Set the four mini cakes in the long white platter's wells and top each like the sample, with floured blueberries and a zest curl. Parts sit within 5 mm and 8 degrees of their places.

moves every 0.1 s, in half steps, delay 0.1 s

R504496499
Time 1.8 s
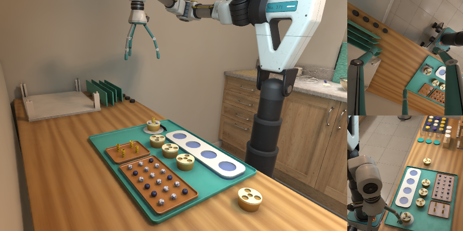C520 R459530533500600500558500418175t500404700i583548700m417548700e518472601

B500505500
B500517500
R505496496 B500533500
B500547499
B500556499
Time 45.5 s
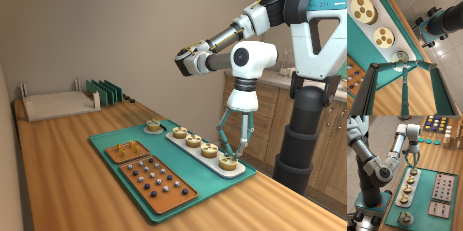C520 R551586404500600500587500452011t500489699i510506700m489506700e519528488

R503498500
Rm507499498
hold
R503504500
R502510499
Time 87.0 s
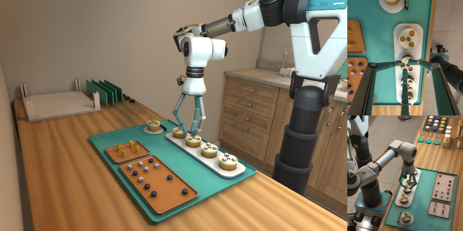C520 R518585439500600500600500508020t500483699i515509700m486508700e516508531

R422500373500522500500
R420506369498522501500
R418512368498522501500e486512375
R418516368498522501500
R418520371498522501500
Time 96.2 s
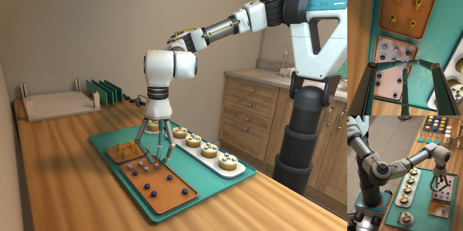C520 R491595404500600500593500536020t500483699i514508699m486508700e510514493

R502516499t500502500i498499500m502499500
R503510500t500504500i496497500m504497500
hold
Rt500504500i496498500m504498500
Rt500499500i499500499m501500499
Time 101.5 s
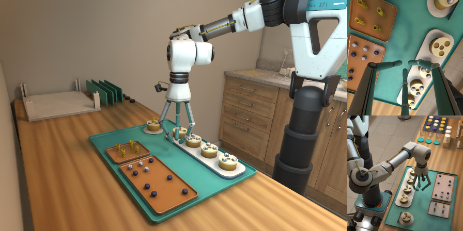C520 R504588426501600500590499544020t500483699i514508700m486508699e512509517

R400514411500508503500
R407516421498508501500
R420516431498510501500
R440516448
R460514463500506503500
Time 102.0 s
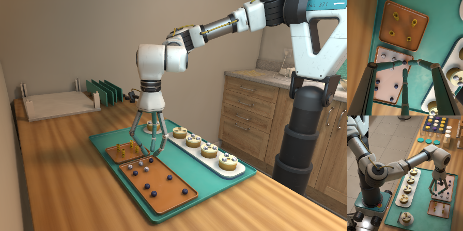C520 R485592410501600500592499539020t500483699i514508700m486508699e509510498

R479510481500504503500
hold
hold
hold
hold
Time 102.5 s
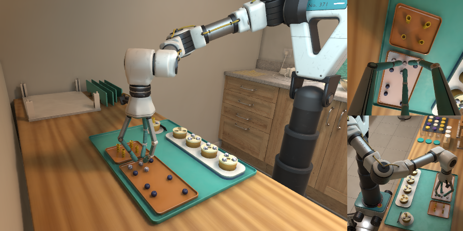C520 R479594406500600500593500536020t500483699i514508700m486508699e509511492

R502508499
R502518499
R503522497
R503518497t500502500i497498500m502499500
R502510499t500504500i495497500m504498500
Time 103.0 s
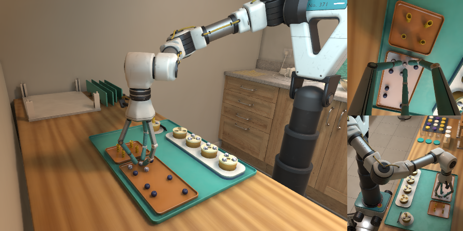C520 R479597405500600500593500536020t500483699i514508700m486508699e510512491

R502504499t500504500
Rt500504500i495497500m504498500
Rt500501500i497498499m502499499
Rt500503499i494496498m505497498
Ri494496497
hold
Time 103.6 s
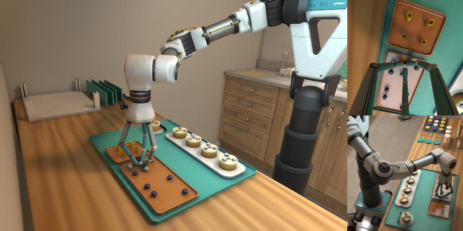C520 R479598405500600500593500536012t500487699i510506700m489506699e510513491

Ri495497498
R503496500
R504488505
R509478514
R521470535
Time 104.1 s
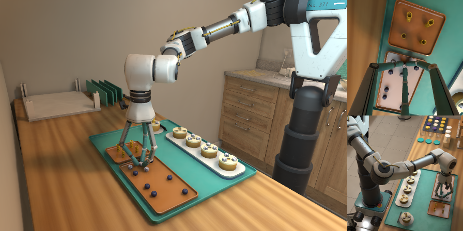C520 R479597405500600500593500536009t500487699i508504699m490506699e510513491

R534466560t500504499i498499500m504497499
R549464586i498499499m503498499
R559464607
R566468619t500501501i498499501m501500501
R568472625t500502502m501500502
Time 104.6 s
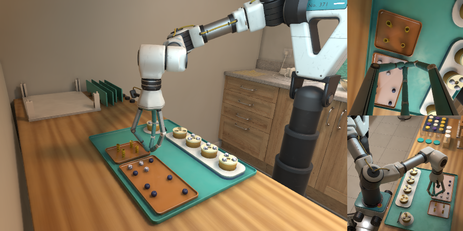C520 R486591419499600500593501536001t500492698i505502698m494503698e510510505

R569474627t500502501m502499501e522464634
R571478628t500505500i497499500m504498500
R566482616t500504499i496498499m504498499
R547488580t500505498i493496497m506497497
Rt500505498i492495497m507496497
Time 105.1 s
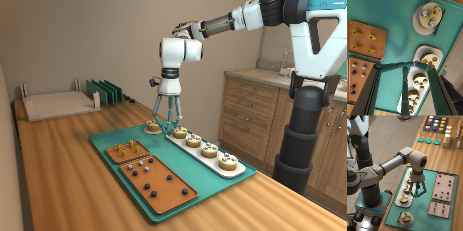C520 R500587443499600500593501536000t500494700i505503700m494503700e515504531

Rt500505498
Ri493496497
hold
R503496497
R497494490t500501499i497498498m503499498
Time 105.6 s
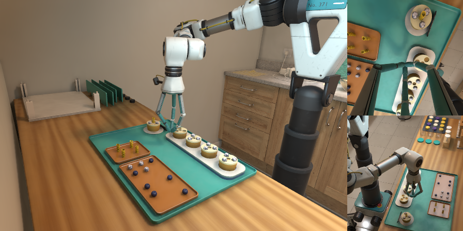C520 R502586446500600500593500536000t500494700i504503700m495503700e516502536

R490492475t500494499i504503499m496503499
R476496452t500490500i509505500m491505500
R465500425i509505500
R450506401t500495501
R442512382m498501500
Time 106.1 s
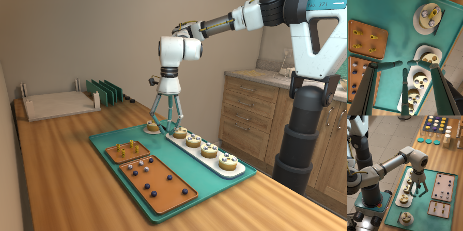C520 R497586439500600500593500536017t500485699i513507699m487508699e514504530

R438516373
R436520371
R440522379
R449522392498500501500
R462522418
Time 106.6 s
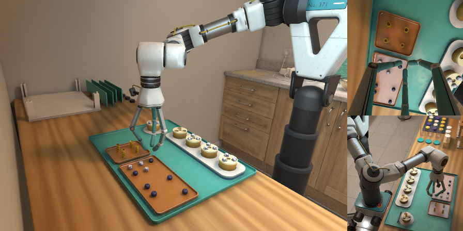C520 R484590415501600501593499536020t500484700i514508699m486508699e510510505

R475518443
R486512470
hold
hold
hold
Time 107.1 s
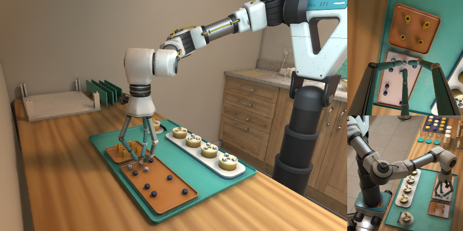C520 R479594406500600500593500536020t500484700i514508699m486508699e510511492

hold
R503508497
R503518497
R503522497
R502518499t500503500i498499500m502499500
Rt500506500i496498500m504498500
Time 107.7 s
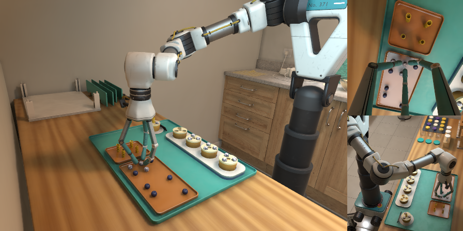C520 R479596406500600500593500536020t500484700i514508699m486508699e510513492

R503506500
Rt500506500i496498500m504498500
Rt500502499i499499499m502499499
Rt500505498i495497498m505497498
hold
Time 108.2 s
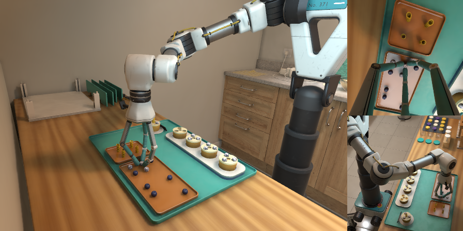C520 R479598406500600500593500536012t500489700i511507699m489507699e510513492

hold
R507488505t500504499
R510478512
R519468533
R532464559i496498499m504498499e492480569
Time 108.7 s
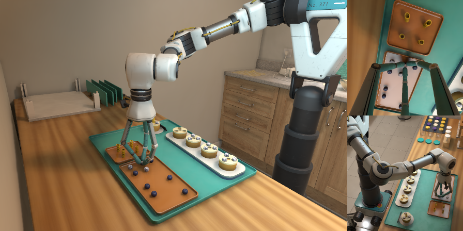C520 R480596407500600500593500536005t500492699i508505698m491505698e510513492

R547464586t500502500i498499500m503499500
R559464607i498499500m502499500
R566468619t500502501i499500502m501500502
R568472625t500503500i498499501m502499501
R568474622i497498501m503498501
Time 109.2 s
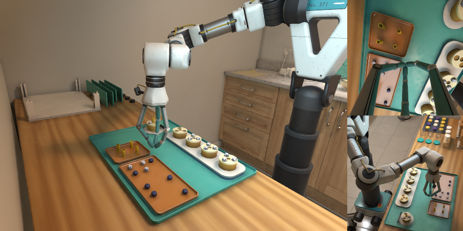C520 R489590424499600500593501536001t500494699i506504699m494504699e510509511

R552482589t500502499i498499499m502498499
R532488552t500505498i494496497m506496497
Ri494496497m506496497
hold
hold
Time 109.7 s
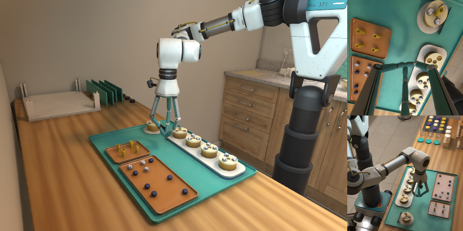C520 R497587438500600500593500536000t500495699i505503699m495503699e514506528

R498494488
R491492476t500503499i497498498m503498498
R477494449t500496500i503501500m497501500
R464500424t500490500i508504500m492504500
R452510397t500489500i509505500m491505500
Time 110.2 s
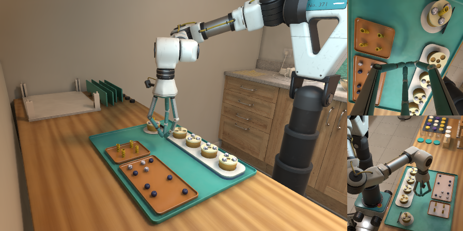C520 R495587434500600500593500536002t500493699i507504699m493504699e513506525

R444518381
R443522379
R449524390
R460522416
R475522443
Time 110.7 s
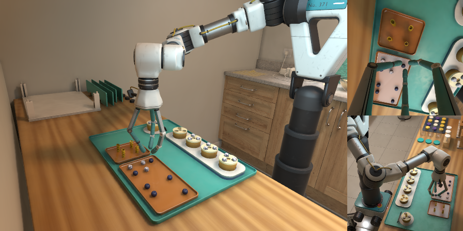C520 R483591412501600500593499536021t500483699i515509699m485509699e510510502

R486514470
hold
R499500496
hold
hold
R504508499
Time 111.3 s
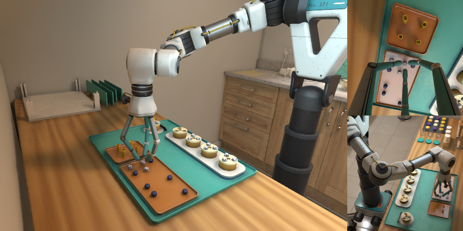C520 R480594407500600500593500536021t500483699i515509699m485509699e510512494

R504518499
R504522499
R502518499t500502500i499499500m502499500
R502512499t500504500i497498500m504498500
Rt500504500
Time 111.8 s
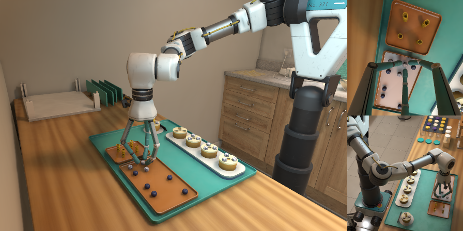C520 R480597407500600500593500536020t500484699i515508699m485508699e510513493

R504502499t500504500i497498500m504498500
Rt500504500i497498500m503498500
Rt500499500i496498500m499500500
Rt500503499i496498499m504498499
Rt500504498i496498498m505497498
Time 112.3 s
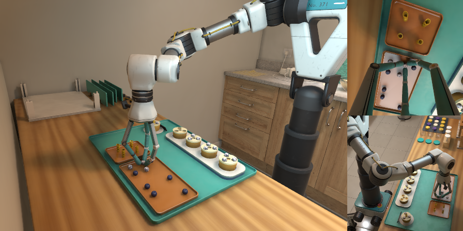C520 R480598407500600500593500536013t500487700i511506700m488506699e511514493

Rm506497498
R503496500t500504499
R504486502
R506476508
R517462527i496497499
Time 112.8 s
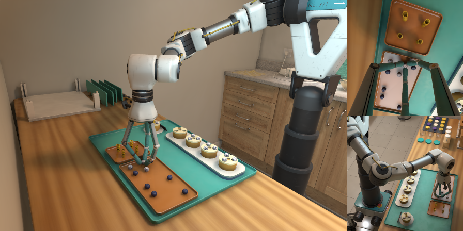C520 R480597407500600500593500536011t500489699i511506699m490506699e510514493

R530456553
R544454583
R556458604
R563466619e507470626
R565470625
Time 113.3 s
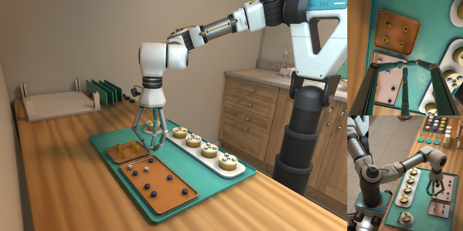C520 R487590420500600499593501536011t500489699i511506699m490506699e510511506

R568476628
R569480627502500499500
R569484627
R568488622
R562492614
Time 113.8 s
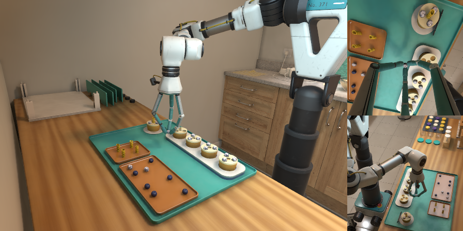C520 R500586444499600500593501536011t500489699i511506699m490506699e515504532

R556496601i495498498
R545502577
R533504553
R520504530
hold
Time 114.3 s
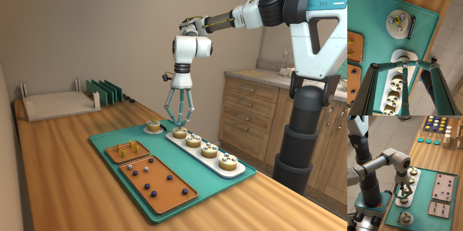C520 R510586461500600500593500536011t500489699i511506699m490506699e523497549

hold
hold
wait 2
R500504497
R499510496
R500514497
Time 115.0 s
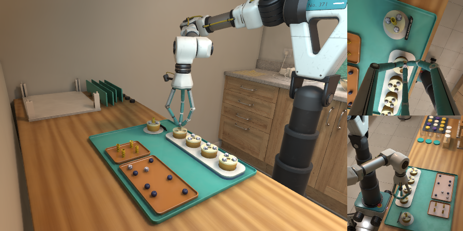C520 R510586462500600500593500536011t500489699i511506699m490506699e524496551

R502514499t500502499i497498499m503497499
Rt500501500i499499500m501499500
R502504499t500499500i501500500m500501500
Rt500499500i501501500m499501500
Rt500498500i502501500m498501500
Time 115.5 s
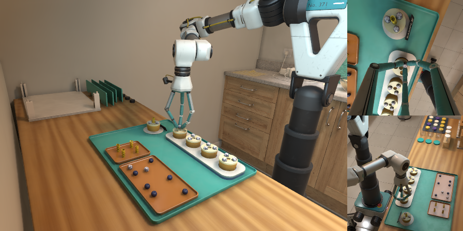C520 R510589462500600500593500536012t500488699i511506699m489506700e524497550

Rt500497500i502501500m498501500
Rm498501500
Rt500498500
hold
Rt500499500m499500500
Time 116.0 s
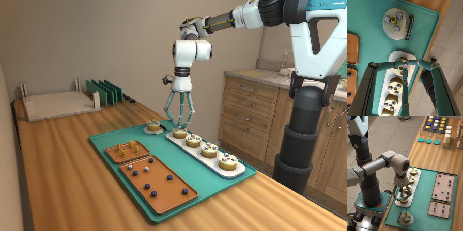C520 R510589462500600500593500536018t500484699i514508699m487508700e524498550

hold
Ri501501500
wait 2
R499488493
R493478482500502500500
R476474455500510500500
R461478426500522500500
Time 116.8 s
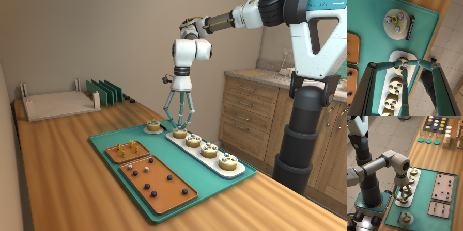C520 R509588461500600500593500536020t500483699i515509699m486508700e523498550

R444486399500530500500
R432492378500534500500
R427498369501534502500e456538376
R424502366501536502500
R425506363500536503500
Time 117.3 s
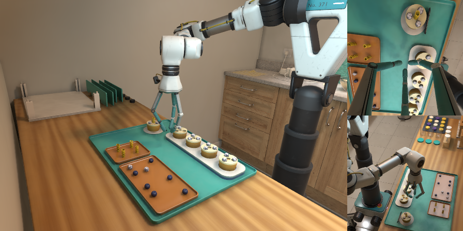C520 R498586443501600500598499519020t500483699i515509699m486508700e515505532

R425510363498536501500
R425512363498536501500
R424516366500536503500
R430520376500534503500
R438524388500534503500
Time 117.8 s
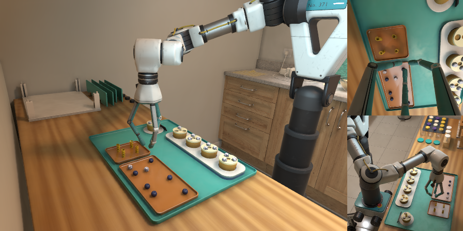C520 R482588417501600500600499494020t500483699i515509699m486508700e510510504

R453526417500530503500
R469522443500524503500
R483516470
R494508487498508501500
hold
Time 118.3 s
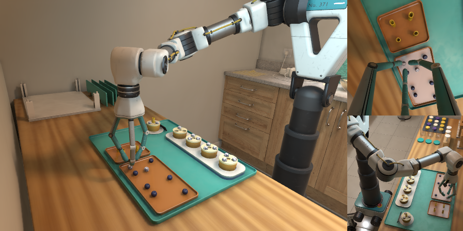C520 R472593401500600501597500476020t500483699i515509699m486508700e511513483

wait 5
R503496500
hold
hold
R503508500
R503518500
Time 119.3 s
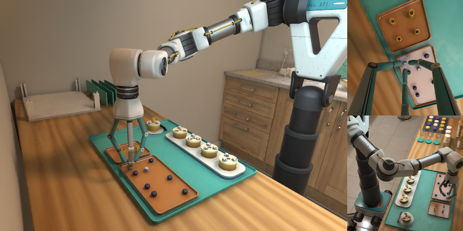C520 R471594400500600500597500474020t500483699i515509699m486508700e511513483

R504522499
R503516497t500502500i498499500m503499500
R503508497t500505500i496498500m505498500
R503504500i496498500m505498500
Rt500505500i496498500m504497500
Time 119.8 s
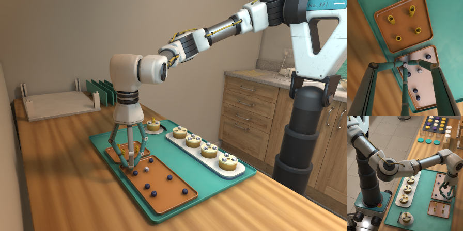C520 R471597400500600500597500474014t500487699i512507699m489507700e512514482

Rt500501500i496498500m500499500
Rt500502499i497498499m503498498
R503500500t500504498i495497498m506496497
Ri496497498
hold
